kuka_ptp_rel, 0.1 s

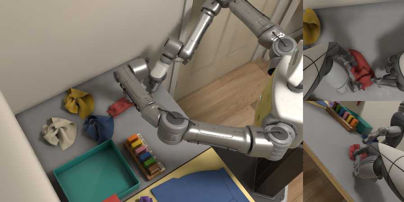R joints 84 59 -102 115 72 -12 14, 611 -68 5, 6 20 -98, 34 92 21, 0, tips 27 86 101, 31 118 131, 5 44 71, -10 41 63. L joints 92 33 -89 61 -80 76 -133, 663 26 54, -53 -1 -85, -85 -2 53, 44, tips 14 -21 134, 25 -81 135, 6 -81 135, -11 -82 131. Torso joints 580. Base. Camera 452 919 1504, 9 -52 -85, -96 -26 6

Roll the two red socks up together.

L: PTP_REL {A1 1.02, A2 1.59, A3 -0.51, A4 4.25, A5 -3.01, A6 -2.26, A7 3.77}
L: GRIP(48.5)
